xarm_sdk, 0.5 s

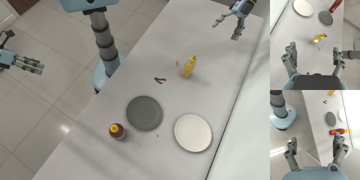R 401 -275 1059, 9 68 -73, 75 44 50, 104. L 415 613 1037, 41 -59 -70, -52 -78 35, 104. Camera 857 77 1612, -40 6 -92, 22 97 -3
right.set_servo_cartesian([401.4, -275.4, 1058.9, 145.8, -27.8, 138.3])
right.set_gripper_position(850)
left.set_servo_cartesian([414.7, 612.8, 1036.9, 153.3, -38.5, -16.2])
left.set_gripper_position(850)

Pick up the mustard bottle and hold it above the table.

right.set_servo_cartesian([415.7, -263.1, 1057.0, 142.3, -42.3, 123.8])
left.set_servo_cartesian([412.6, 594.2, 954.0, 157.2, -56.8, -22.5])
